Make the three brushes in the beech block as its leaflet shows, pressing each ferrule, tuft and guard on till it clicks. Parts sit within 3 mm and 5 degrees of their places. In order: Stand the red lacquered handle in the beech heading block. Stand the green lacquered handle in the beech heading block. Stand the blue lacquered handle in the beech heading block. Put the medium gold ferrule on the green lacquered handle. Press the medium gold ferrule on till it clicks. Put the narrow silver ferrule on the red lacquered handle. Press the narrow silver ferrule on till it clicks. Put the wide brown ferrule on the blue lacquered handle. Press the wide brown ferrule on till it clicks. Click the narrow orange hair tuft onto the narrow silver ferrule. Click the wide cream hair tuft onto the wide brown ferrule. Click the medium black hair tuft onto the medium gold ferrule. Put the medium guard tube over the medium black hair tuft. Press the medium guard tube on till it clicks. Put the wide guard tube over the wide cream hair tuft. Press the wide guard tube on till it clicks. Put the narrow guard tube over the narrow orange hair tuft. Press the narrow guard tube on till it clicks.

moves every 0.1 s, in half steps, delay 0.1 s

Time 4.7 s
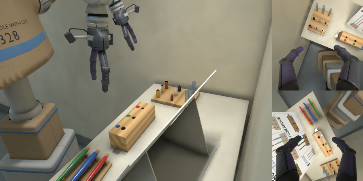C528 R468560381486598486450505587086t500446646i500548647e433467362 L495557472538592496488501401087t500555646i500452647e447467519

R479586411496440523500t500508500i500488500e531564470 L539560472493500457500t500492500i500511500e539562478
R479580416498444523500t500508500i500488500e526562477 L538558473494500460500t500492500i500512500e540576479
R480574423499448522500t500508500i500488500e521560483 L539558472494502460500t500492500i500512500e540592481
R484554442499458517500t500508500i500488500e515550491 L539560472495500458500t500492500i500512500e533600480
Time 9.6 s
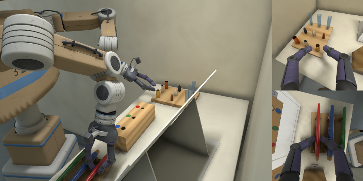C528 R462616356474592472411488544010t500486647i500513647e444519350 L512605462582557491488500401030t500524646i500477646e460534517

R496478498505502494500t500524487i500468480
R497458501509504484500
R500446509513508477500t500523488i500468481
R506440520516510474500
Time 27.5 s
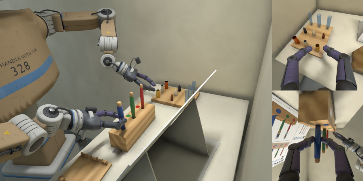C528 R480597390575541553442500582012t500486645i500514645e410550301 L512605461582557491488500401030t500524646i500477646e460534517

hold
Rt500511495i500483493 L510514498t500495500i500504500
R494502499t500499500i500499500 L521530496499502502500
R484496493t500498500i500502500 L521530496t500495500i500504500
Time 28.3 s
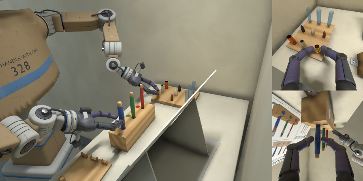C528 R475595386575541552443500582026t500478645i500521646e404547297 L516611460581558490488500401015t500515646i500483646e460535516

R465472447 L497494503t500495500i500504500
R467478448t500499501i500502500 L497478501t500497499i500504499
R472484459 L497460501t500493496i500512495
R486490478 L494450495500502500500t500489494i500519491
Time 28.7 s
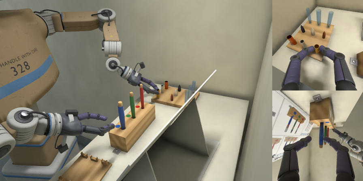C528 R469591377575541552443500582034t500474646i500525647e393543291 L516610461581558490488500401011t500512647i500484647e460535516

L484450486500506500500t500488494i500519491
R500498500 L468450470500512500500i500519492
L449450453501518503500t500488495
L438444434501526503500e505462469
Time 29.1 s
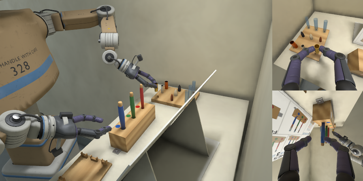C528 R468590374575541553442500582035t500474646i500526647e389541290 L513600457580558486483500401009t500511645i500486646e460530517

L434440424501528503500
L438434415502530501500
L444434411502530501500
L450434407500532500500
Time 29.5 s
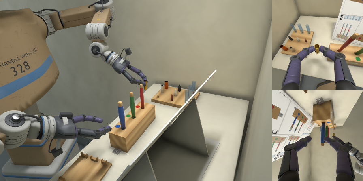C528 R468590374575541553442500582035t500474646i500526647e389541290 L500588441575559471464500407009t500511646i500486646e461522509

L454436402497532501500
L463436402498530499500
L469438405498528499500
L475448419498524499500
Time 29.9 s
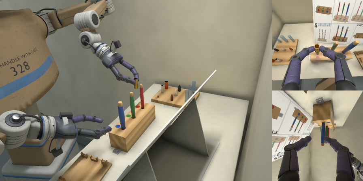C528 R468590374575541553442500582035t500474646i500526647e389541290 L492576421567559455445500417009t500511646i500486646e460514500

L483462435498520499500
L492486464496514498500
L496506485498510499500
L498510499
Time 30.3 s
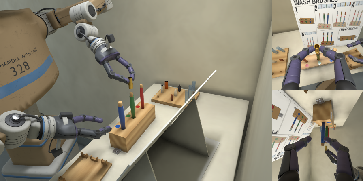C528 R468590374575541553442500582035t500474646i500526647e389541290 L488569406560558445433500426009t500511646i500486646e460513496

hold
L497498503498500499500
L497498503
hold
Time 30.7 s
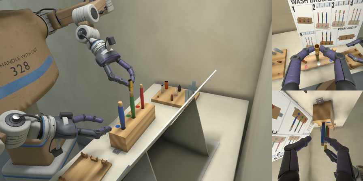C528 R468590374575541553442500582035t500474646i500526647e389541290 L488570406560558444432500427009t500511646i500486646e460514496

hold
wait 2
R500498504 L498498504
hold
hold
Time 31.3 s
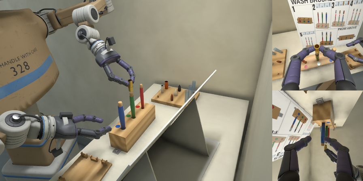C528 R468590374575541553442500582035t500474646i500526647e390542290 L488570406560558444432500427009t500511646i500486646e460514496

R497496501 L498496504
hold
L498500504
L498506505
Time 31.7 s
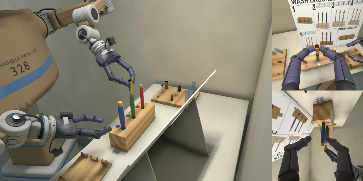C528 R468590374575541553442500582035t500474646i500526647e390541290 L488570406560558444432500427009t500511646i500486646e460514496

L497512507
L498516505
L498518504
L497518501
